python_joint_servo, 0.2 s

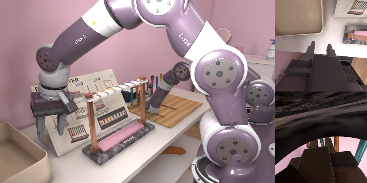R joints -8 54 40 57 49 -70 159, 681 -257 82, 80 -60 0, 60 80 0, 26. L joints 29 16 13 92 1 43 -40, 468 410 204, 24 12 -96, -16 -97 -16, 42. Torso joints 634. Base. Camera -13 567 486, 63 -70 -35, -75 -67 -1
right.servo_j([-0.145, 0.945, 0.696, 1.000, 0.849, -1.222, 2.778])
right.gripper.move(0.026)
left.servo_j([0.505, 0.285, 0.226, 1.604, 0.016, 0.755, -0.692])
left.gripper.move(0.042)
torso.move(0.634)
base.move(0.000, 0.000, 0.000)

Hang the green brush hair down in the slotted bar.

right.servo_j([-0.136, 0.958, 0.686, 0.984, 0.841, -1.209, 2.773])
